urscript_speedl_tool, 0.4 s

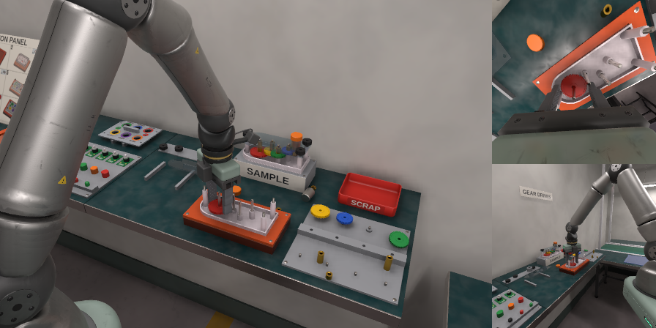R -59 553 712, 0 100 0, 56 0 -83, 56. Base. Camera 601, 0 54 84, 100 0 0

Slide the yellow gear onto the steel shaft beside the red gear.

speedl(in_tool([0.048, 0.031, -0.116, 0.00, 0.00, 0.22]), a=5)
rq_move(126)
set_base([0.000, 0.000, 0.000])
